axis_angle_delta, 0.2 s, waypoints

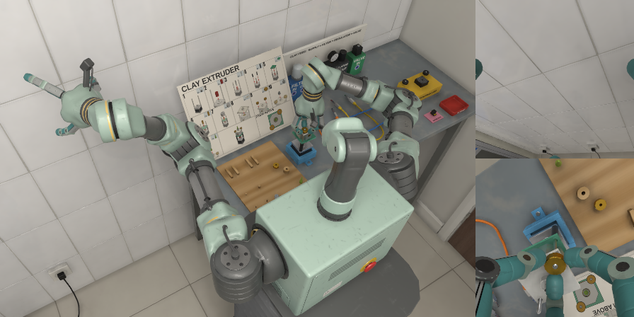R 439 -312 173, 0 0 -100, 88 48 0, 21, tips 0 -18 146, 17 9 146, -16 9 146. L 571 355 543, 91 24 -35, 25 -97 -2, 142, tips 0 82 147, 71 -41 147, -71 -41 147. Base. Camera -254 419 1236, 52 -35 -78, -54 -84 1

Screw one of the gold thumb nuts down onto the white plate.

right position: 0.0 0.1 0.2; rotation: 0.00 0.00 1.00 12.5; thumb: 0.0 0.0 0.0; index: 0.0 0.0 0.0; middle: 0.0 0.0 0.0
left position: 0.0 0.0 0.0
base: 0.0 0.0 0.0
